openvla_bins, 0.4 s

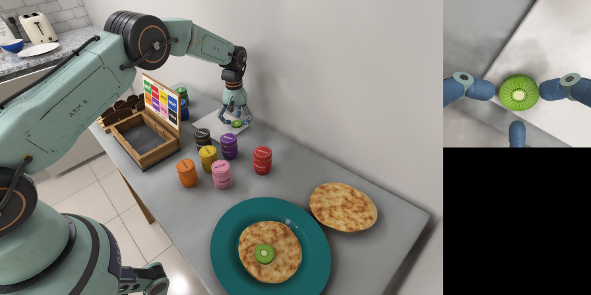R 60 -101 924, 11 75 65, -73 -38 56, 48, tips 0 -32 133, 28 16 132, -28 16 133. Base. Camera 565, -10 -75 -66

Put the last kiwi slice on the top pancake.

127 130 131 128 128 128 86 128 128 128 128 128 128 128 128 128 128 128 128
